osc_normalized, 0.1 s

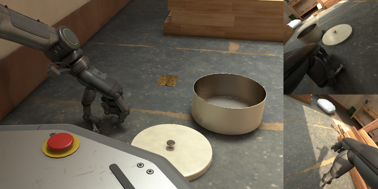R 687 -495 318, 0 0 -100, 100 0 0, 114, tips 18 -13 147, 25 124 148, 5 125 149, -15 125 145, -33 123 122. L 382 497 8, -8 -9 -99, -79 61 1, 22, tips 18 -27 131, 20 -81 130, 7 -52 88, -12 -48 79, -26 -47 71. Camera 114 -165 520, 43 74 -51, 86 -51 -2

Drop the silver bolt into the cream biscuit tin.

[-0.001, -0.001, 0.000, 0.000, 0.000, 0.000, -1.00, 0.000, 0.000, 0.000, 0.000, 0.000, 0.000, 0.000, 0.000, 0.000, 0.000, 0.000, 0.000, 0.000, 0.000, 0.000, -0.027, -0.008, -0.002, -0.004, -0.004, -0.036, 0.60, 0.011, -0.017, -0.004, 0.000, 0.000, 0.000, 0.000, 0.000, 0.000, 0.000, 0.000, 0.000, 0.000, 0.000, 0.000]
